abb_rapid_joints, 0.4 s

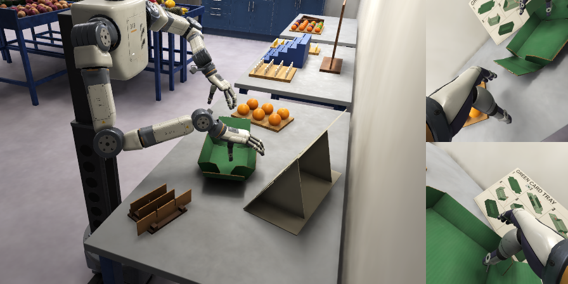R joints 11 19 -22 102 10 -48 14, 596 -144 935, 34 9 -93, 90 23 36, 96, tips 15 -12 123, 21 105 124, 4 107 126, -12 106 122, -28 104 103. L joints 45 65 -77 132 22 -59 62, 428 193 972, 5 -1 -100, -95 30 -5, 96, tips 15 12 123, 21 -104 125, 4 -106 125, -13 -107 121, -27 -102 103. Torso joints 828. Base. Camera 700 -1262 1624, -17 85 -50, 97 22 4
T_ROB_R: MoveAbsJ [11.3,18.9,-21.8,102.3,10.1,-48.3,14.1], vmax, fine, tool0;
T_ROB_R: g_MoveTo 96.0;
T_ROB_R: Set_thumb [15.3,-11.8,122.8];
T_ROB_R: Set_index [20.6,105.3,124.1];
T_ROB_R: Set_middle [4.1,106.7,125.7];
T_ROB_R: Set_ring [-12.4,106.4,121.8];
T_ROB_R: Set_little [-28.3,103.5,102.6];
T_ROB_L: MoveAbsJ [44.5,65.1,-76.5,132.3,22.1,-58.9,62.3], vmax, fine, tool0;
T_ROB_L: g_MoveTo 96.0;
T_ROB_L: Set_thumb [15.2,12.0,123.1];
T_ROB_L: Set_index [20.8,-103.6,124.9];
T_ROB_L: Set_middle [4.1,-106.0,125.0];
T_ROB_L: Set_ring [-12.8,-107.1,121.4];
T_ROB_L: Set_little [-27.4,-102.1,103.4];
Set_torso [828.3];
Set_base [0.0,0.0,0.0];

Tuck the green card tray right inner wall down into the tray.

T_ROB_R: MoveAbsJ [9.7,19.2,-22.0,96.2,10.5,-40.8,13.0], vmax, fine, tool0;
T_ROB_R: Set_thumb [15.2,-12.0,122.7];
T_ROB_R: Set_index [20.6,105.4,124.1];
T_ROB_R: Set_middle [4.2,106.9,125.9];
T_ROB_R: Set_ring [-12.9,106.5,121.6];
T_ROB_R: Set_little [-28.3,105.0,102.2];
T_ROB_L: MoveAbsJ [43.5,63.1,-76.9,130.7,20.7,-59.3,63.1], vmax, fine, tool0;
T_ROB_L: g_MoveTo 95.7;
T_ROB_L: Set_thumb [15.1,12.1,123.1];
T_ROB_L: Set_index [20.8,-105.8,124.6];
T_ROB_L: Set_middle [4.2,-106.2,125.0];
T_ROB_L: Set_ring [-12.7,-106.4,121.2];
T_ROB_L: Set_little [-28.4,-104.9,101.6];
Set_base [0.0,0.1,0.0];
